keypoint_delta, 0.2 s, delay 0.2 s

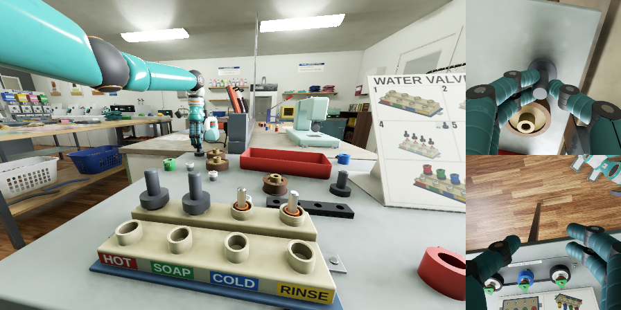R 384 -56 -133, 1 100 1, -96 0 27, 49, tips 0 -34 146, 12 33 147, -12 33 147. L -138 133 618, 1 100 0, 7 0 100, 9, tips 0 13 145, 12 -12 146, -12 -13 147. Base. Camera 186, 0 28 96, 100 0 0

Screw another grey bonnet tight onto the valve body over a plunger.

R500500500504500498496500501t500499500i500500500m500500500 L505435486498501492502501509t500494498i500504498m500506498 B500500500
